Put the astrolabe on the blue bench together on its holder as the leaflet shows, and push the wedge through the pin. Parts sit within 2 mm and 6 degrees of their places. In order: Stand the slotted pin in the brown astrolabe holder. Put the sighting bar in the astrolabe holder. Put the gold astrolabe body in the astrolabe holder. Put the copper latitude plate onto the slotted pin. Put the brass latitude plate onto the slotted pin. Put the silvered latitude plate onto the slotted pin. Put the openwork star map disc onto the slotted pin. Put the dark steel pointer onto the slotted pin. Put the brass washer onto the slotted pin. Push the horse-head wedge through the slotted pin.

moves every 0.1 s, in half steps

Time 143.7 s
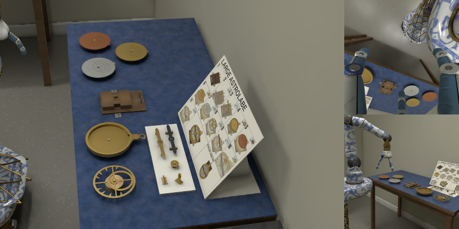C542 R372747588500600500491500600142t500418647i571541647m429541647e303654620

hold
B502498500
B507494501
B515488503
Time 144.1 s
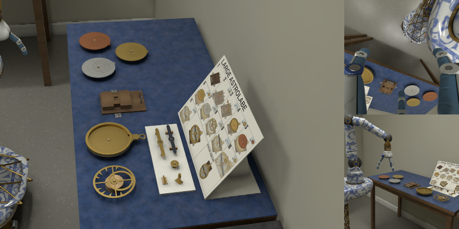C542 R374747587500600500491500600142t500418647i571541647m429541647e304654619

B522482505
B529476506
B535471506
B541467507
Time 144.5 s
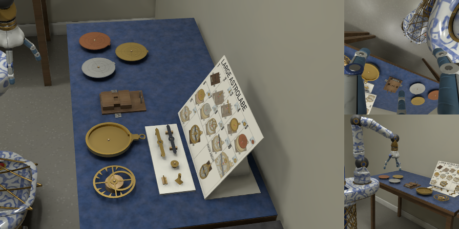C542 R388747579500600500489500599142t500418647i571541647m429541647e316654611

B545464508
B548462509
B550460510
B551459510
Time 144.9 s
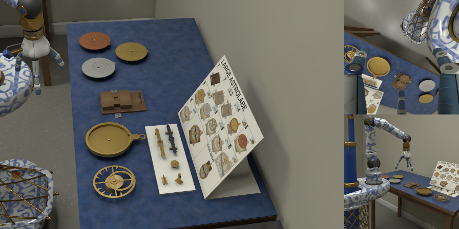C542 R411747568500600500487500599142t500418647i571541647m429541647e337654598

B550459509
B548461509
B545463509
B541466508
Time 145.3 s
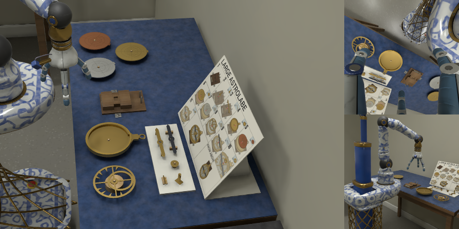C542 R434747557500600500484500599142t500418647i571541647m429541647e360654585

B536471506
B530476505
B523481504
B516487503
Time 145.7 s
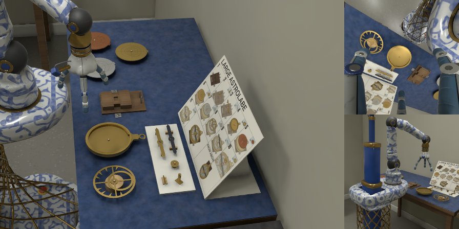C542 R447747550500600500483500599142t500418647i571541647m429541647e374654577

B508494502
hold
hold
hold
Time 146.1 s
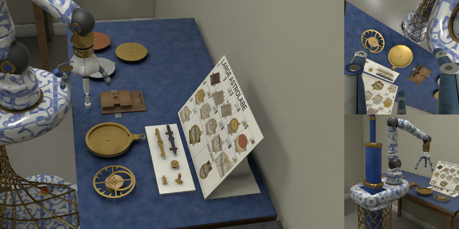C542 R448747550500600500483500598142t500418647i571541647m429541647e376654576

hold
hold
hold
R505500497500502500500
R521500492497508499500
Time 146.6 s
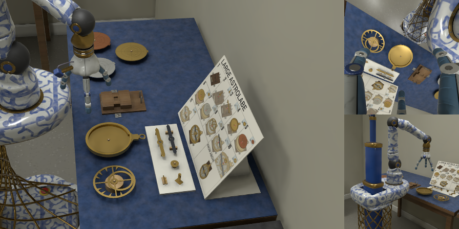C542 R449747550500600500483500599142t500418647i571541647m429541647e377654576

R547504480494518502500
R573512470494528502500
R594526462494534502500
R602538459496538498500e619514482
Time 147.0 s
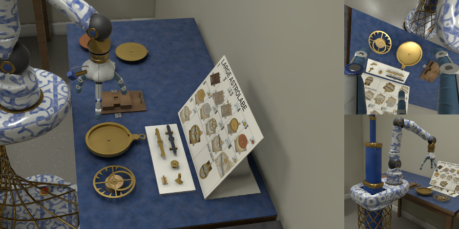C542 R462750544498600496501504600142t500418647i571541647m429541647e394654575

R602550459500538496500e612524465
R588554463504536495500e596528454
R570548472504528495500e571528460
R543532482504518495500e541520472
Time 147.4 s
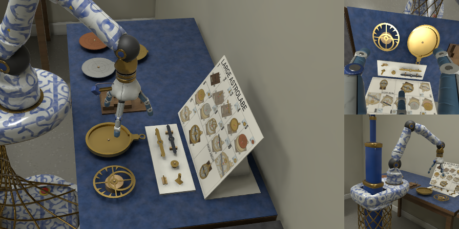C542 R480761536498600499525502597142t500418647i571541647m429541647e414659567

R519514493502508496500e516508485
Re502500496
R500498500
hold
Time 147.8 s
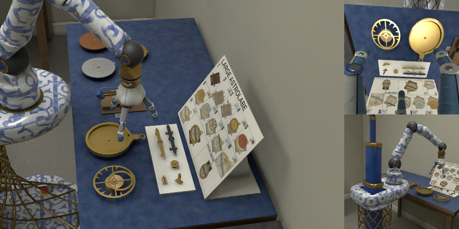C542 R483762535500600500529500596142t500418647i571541647m429541647e416660565

hold
hold
R510508496500504500500t500504500i496498500m504498500
R522516491500510500500t500510500i491495500m509495500
R545530481500518500500t500512500i490494500m510494500
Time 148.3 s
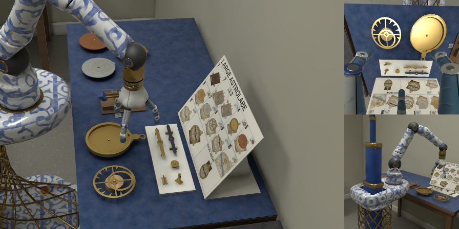C542 R486765534499600500533500594133t500425647i564537647m436537647e419662564

R565544476500524500500t500510500i491495500m509495500
R578556470499530498500t500507500i491495500m509495500
R586560467499532498500t500505500i491495500m509495500
R587560466501534497500t500505500i491495500m509495500
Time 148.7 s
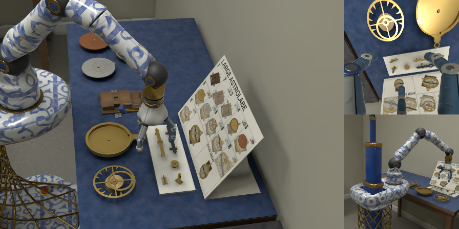C542 R502776527499600500552500585109t500435647i553531647m447531647e434672559

R589560465501534497500t500506500i491495500m509495500
R589562465498534497500t500507500i491494500m509494500
R586562467498532497500t500508500i491494500m509494500
R573560473498528497500t500508500i490494500m510494500
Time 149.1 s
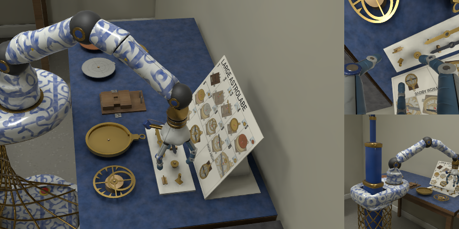C542 R519789520499600500571500570087t500444647i543524647m457524647e450690554

R554556480499522498500t500508500i490494500m510494500
R531546490499512498500t500508500i489494500m511494500
R516534495t500508500i489494500m511494500
R503518498t500511500i489494500m511494500
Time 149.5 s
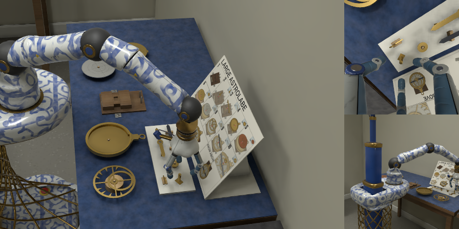C542 R525798518499600500576501565061t500454647i530517647m470517647e457702552

R500506500t500512500i489494500m512494500
Rt500513499i495497499m506497499
Rt500513499i494497499m505497499
Rt500513500
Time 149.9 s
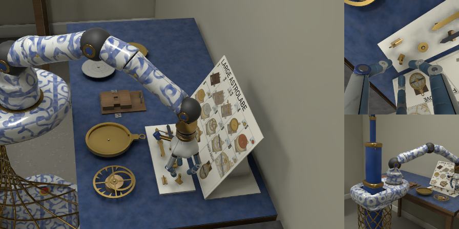C542 R525798518500600500576500565038t500470646i522513646m478513646e457702552

Rt500503499i494496498m506496498
Rt500511495i481489491m519489491
Rt500503500i500500501m500500501
Rt500510498i493496497m507496497
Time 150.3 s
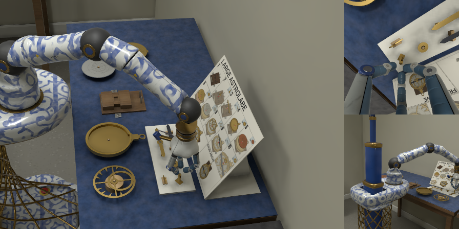C542 R525798518500600500576500565018t500479645i512507644m487507644e457702552

Rt500495503i510506505m491505505
R500502500t500497502
R497510499500494500500t500496502i507504503m493504503
R494520499499488498500
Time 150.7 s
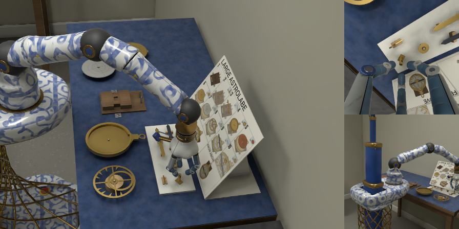C542 R524800518500600500574500567029t500477647i519511647m481511647e457703551

R494528499
R496532500500496500500
R500530500
R500526500
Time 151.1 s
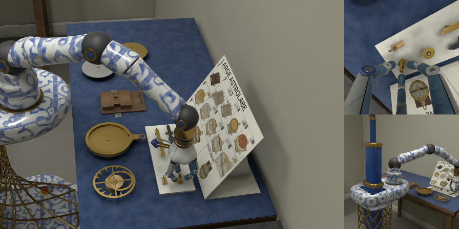C542 R524806518500600500572500569030t500477647i520511647m481511647e458705551

R500514500
hold
R500500500
Rt500505500i495497500m505497500
hold
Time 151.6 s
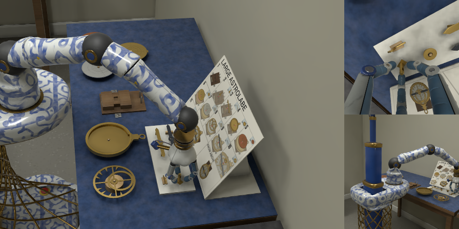C542 R524807518500600500572500569025t500479647i518510647m482510647e458706550

Rt500505500m505497500
Rt500505500i495497500m505497500
Rt500505500i495497500m505497500
Rt500505500i495497500m505497500
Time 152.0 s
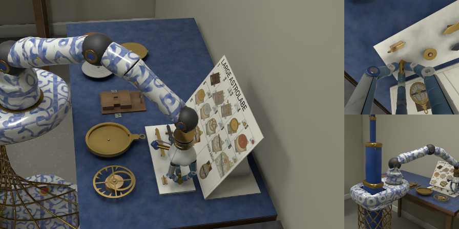C542 R524807518500600500572500569012t500485647i512507647m488507647e458706550

Rt500505500i495497500m505497500
Rt500505500i495497500m505497500
Rt500501500i498499499m502499499
Rt500504497i494497496m506497496
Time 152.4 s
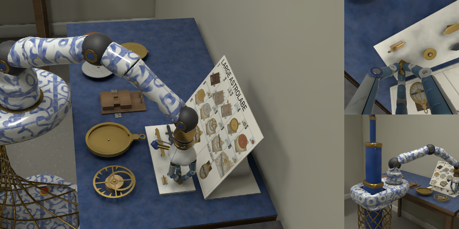C542 R524807518500600500572500569007t500488648i510506648m490505648e458706550

Rt500506496i492495494m508495494
hold
Ri493496496m507496496
hold
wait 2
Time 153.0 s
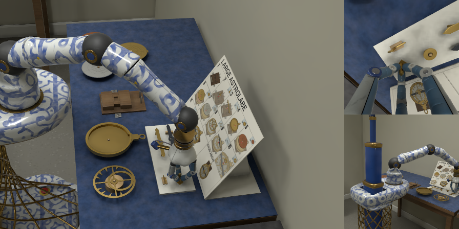C542 R524807518500600500572500569006t500488646i509505646m491505646e458706550

R500492500
R500484500
R500472500
R500464500
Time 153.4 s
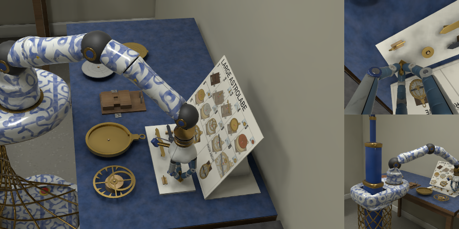C542 R524803518500600500572500569006t500488646i509505646m491505646e458704551

R498464501
R498470501
R500482500
hold
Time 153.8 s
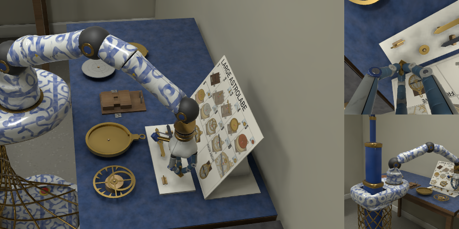C542 R524798518500600500572500569006t500488646i509505646m491505646e456701551

hold
R493500511500502500500
R483498525502506499500
R471496547502512499500
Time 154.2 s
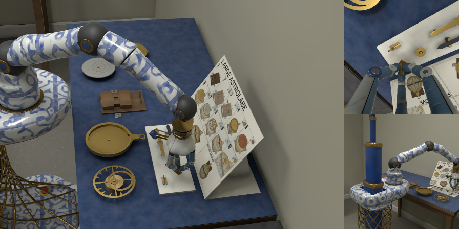C542 R522798522501600500574499567006t500488646i509505646m491505646e455699552

R458496564500516500500
R448496582501516502500
R442498591501516502500
R439498595501516502500
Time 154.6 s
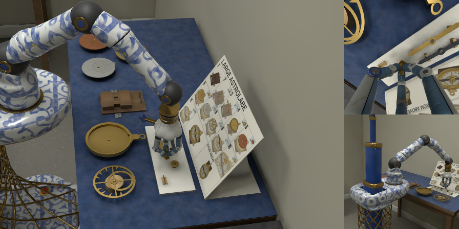C542 R511798539501600500582499558006t500488646i509505646m491505646e450686562

R440498597501514502500
R440498597501514502500
R440500597501514502500e469462560
R440500597501516502500
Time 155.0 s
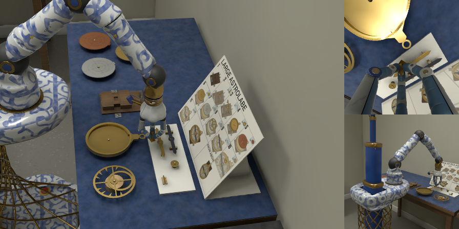C542 R499798559501600500587499549006t500488646i509505646m491505646e443677573

R442498596501516502500i494495497
R441498594501514502500
R441498594501514502500
R440500597501516502500
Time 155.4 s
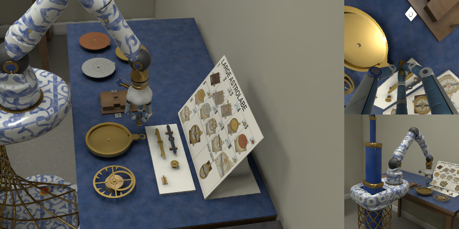C542 R487797579501600500592499539006t500488646i510505647m491505646e436671584

R440500597501516502500
R442498596501514502500
R441498594501514502500
R442498596501514502500
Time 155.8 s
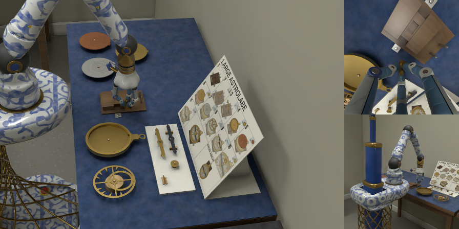C542 R475797600500600500596500529006t500488646i510505647m491505646e429667594

R443500593501514502500
R450502579501514502500
R463506561502510499500
R479514537502506499500
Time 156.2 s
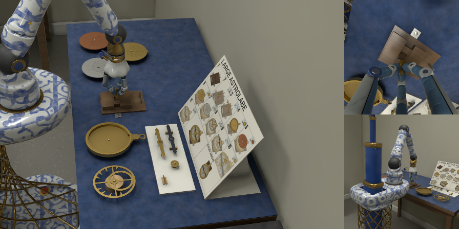C542 R466798615501600500598499520006t500488646i510505647m491505646e423666603

R489520516
R498514504501500502500
Ri493495496m506496497
hold
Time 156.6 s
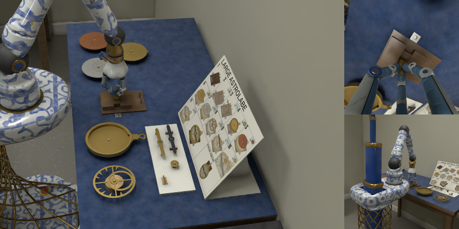C542 R466800616500600500598500520006t500488646i510505647m491505647e424667604

hold
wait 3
R499502503
R499506503
R499506506
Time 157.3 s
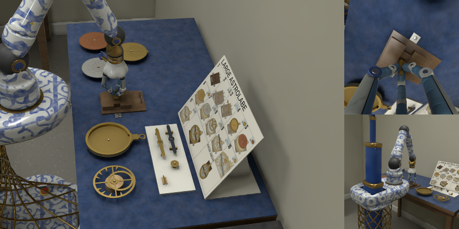C542 R466801617500600500598500520006t500488646i509505647m491505647e424668605

R499506506
R499506503
R500506500
R502504499
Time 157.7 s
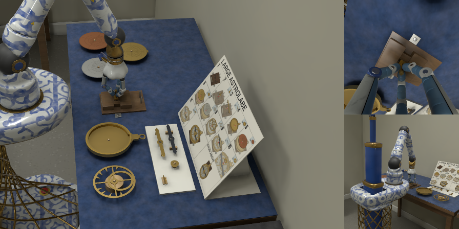C542 R465802618500600500598500520006t500488646i509505647m491505647e425668605

R502504499
hold
R500504500
hold
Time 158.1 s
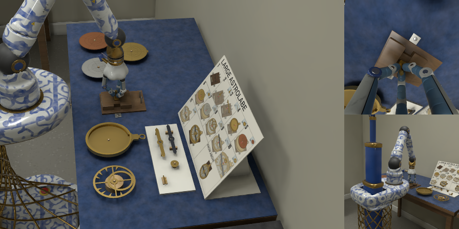C542 R466803617500600500598500520006t500488646i509505647m491505647e426669606

hold
hold
hold
hold
R497502499
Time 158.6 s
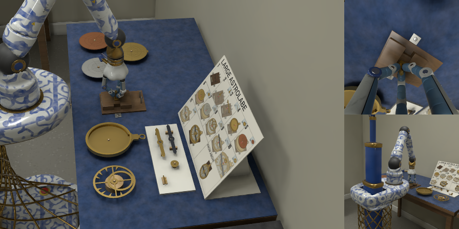C542 R466803617500600500598500520006t500488646i509505647m491505647e426669606

R497504499
hold
hold
hold
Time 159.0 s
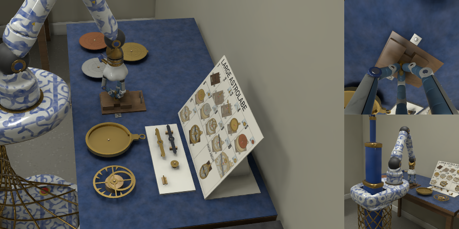C542 R465804617500600500598500520006t500488646i509505647m491505647e426669606

Rt500503499i496498498m503498498
Rt500501500i499500500m501500500
Rt500499500i501500500m499500500
Rt500498500i502501500m499501500
Rt500498500i502501500m498501500
Rt500497500i503501500m498501500
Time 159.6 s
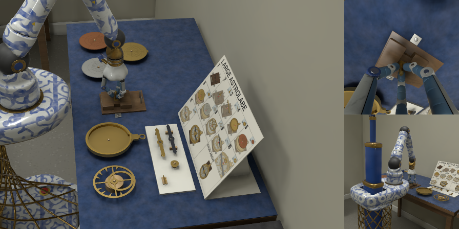C542 R465804617500600500598500520011t500486647i511506647m489506647e426669606

Rt500492500i508504500m492505500
Rt500492500i509505500m491505500
Ri507504500
hold
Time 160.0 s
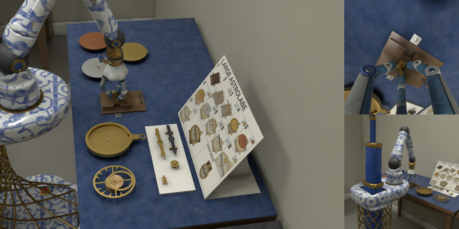C542 R465804617500600500598500520028t500478647i519511647m481511647e426669606

hold
hold
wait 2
R500488500
R502476499t500498500i501501500m499501500
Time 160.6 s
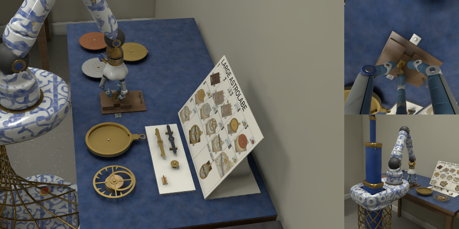C542 R465802617500600500598500520030t500477647i520511647m480511647e426669606

R504456495t500493500i505504500m495504500
R510446486
R528458461498500501500
R548482437
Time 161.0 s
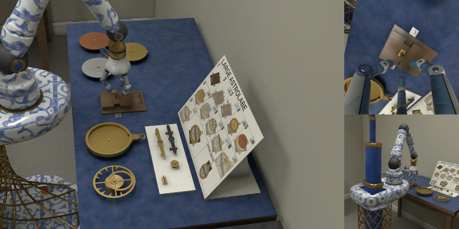C542 R469794612500600500598500520042t500470647i525515647m475515647e421665601

R562498423
R565502419
R565502419e537516477
R565502419
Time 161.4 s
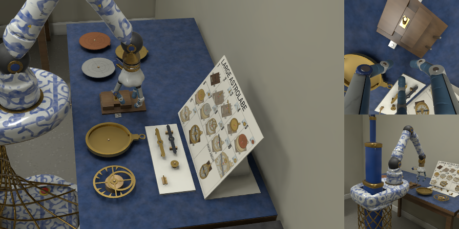C542 R482794595499600500598501520043t500470647i525515647m475515647e429667595

R565500419
R564502417499502498500
R564502417
R564502417
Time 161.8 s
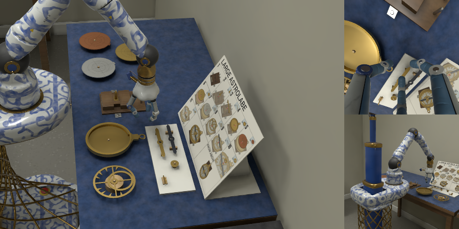C542 R496794577499600500598500520043t500470647i525515647m475515647e437672588

R564502417
R561504421
R550514437
R536526456
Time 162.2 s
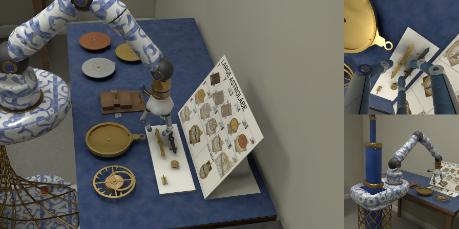C542 R507797563499600500598501519043t500470647i525515647m475515647e446679581

R520530476
R508528490
R501516497
hold
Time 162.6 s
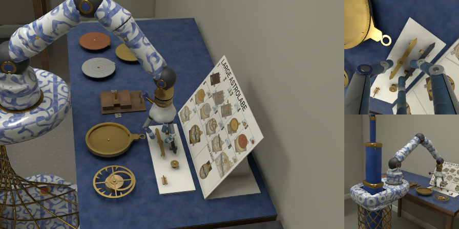C542 R509802560500600500598500519043t500470647i525515647m475515647e450683578

R500500500
hold
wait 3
R501508502
R501518502
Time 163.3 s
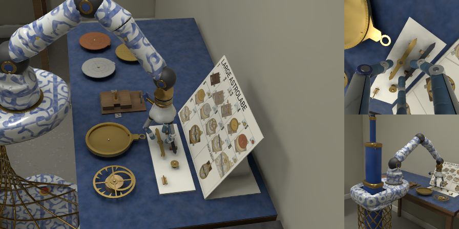C542 R509803560500600500598500520043t500470647i525515647m475515647e450684579

R501528502
R500530500500502500500
R500526500
R500522500
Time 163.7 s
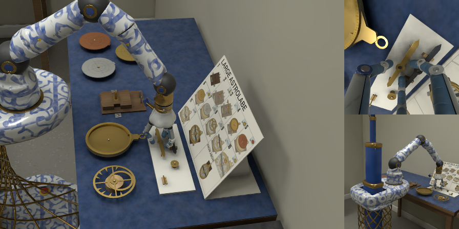C542 R509809560500600500598500519043t500470647i525515647m475515647e453687578

R500512500
hold
hold
Rt500504500i497498500m504497500
Rt500509500i492495500m508495500
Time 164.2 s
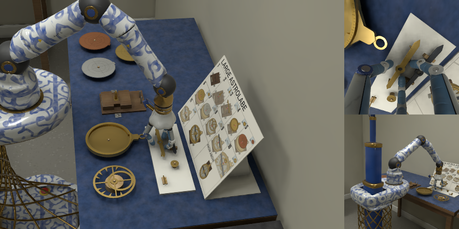C542 R509810560500600500598500519039t500472647i524514647m476514647e453688578

Rt500505499i497498499m503498499
Rt500505498i494496497m507496497
Rt500502500i497498500m503498500
Rt500503501i497498501m503498501
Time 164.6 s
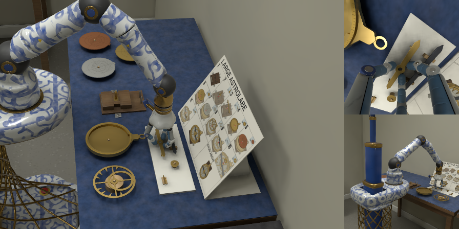C542 R509810560500600500598500519026t500478646i518510646m483510646e453688578

Rt500503501i498499501m502498501
Rt500501499i499499499m501499499
Rt500503498i496498498m504497497
hold
Rt500504499i496497499m504497499
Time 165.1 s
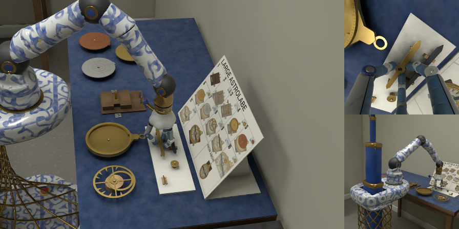C542 R509810560500600500598500519022t500479646i515510646m485509645e453688578

Rt500504499i498497499
Rm502498500
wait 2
R500494500
R500484500
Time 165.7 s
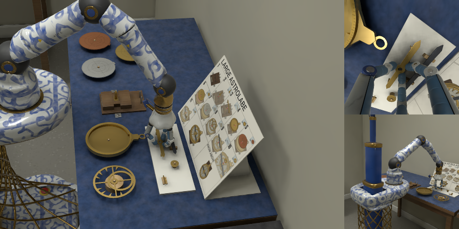C542 R509809560500600500598500519020t500479647i514509646m486509646e453688578

R500472500t500505498i500497499m500497499
R498464501t500504499i498498499m502497499
R498464501
R500470500
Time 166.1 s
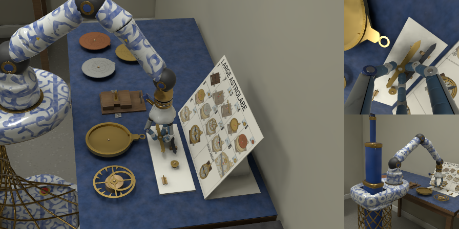C542 R509803561500600500598500519020t500479647i514509645m486509646e450684579

R501482497
hold
R500498500
hold
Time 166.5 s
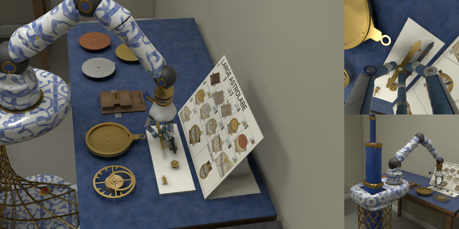C542 R509801560500600500598500519020t500479647i514509645m486509646e449683579

hold
R493496507
R486490518
R473480536
